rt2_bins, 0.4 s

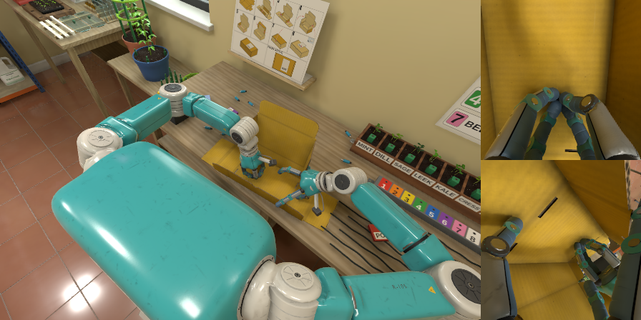R 400 -130 59, -1 69 -73, -1 73 69, 103, tips 0 -64 125, 97 0 107, 0 53 123, -101 0 104. L 386 -4 16, 5 -25 -97, -69 -71 14, 0, tips 0 7 124, 12 0 127, 0 -6 123, -8 0 123. Base. Camera -51 -229 733, 51 34 -79, 59 -81 3

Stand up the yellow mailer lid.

0 128 128 128 128 128 128 12 128 117 123 120 128 135 128 128 128 131 128 130 128 128 128 128 128 128 255 128 128 128 128 128 128 128 128 128 128 128 128 128 128 128
